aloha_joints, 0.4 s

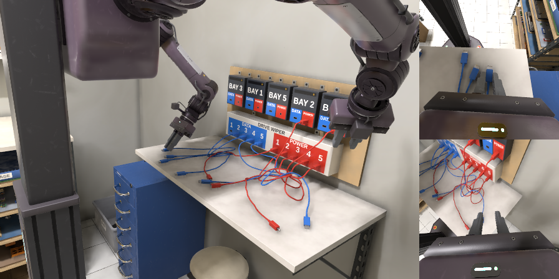R joints 79 99 -94 109 -43 18 59, 454 -393 241, 44 43 -79, 71 -71 0, 27. L joints 78 21 -137 60 -72 37 -59, 375 277 31, -62 4 -79, 7 100 0, 15. Torso joints 860. Base. Camera -198 -737 453, 58 75 -31, 80 -59 5
[1.367, 0.373, -2.387, 1.042, -1.258, 0.648, -1.032, 0.13, 1.385, 1.720, -1.644, 1.903, -0.757, 0.309, 1.032, 0.24, 0.860, 0.000, 0.000, 0.000]

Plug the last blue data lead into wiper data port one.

[1.362, 0.499, -2.246, 1.008, -1.283, 0.728, -0.827, 0.00, 1.384, 1.720, -1.645, 1.903, -0.756, 0.310, 1.032, 0.24, 0.860, 0.000, 0.000, 0.000]
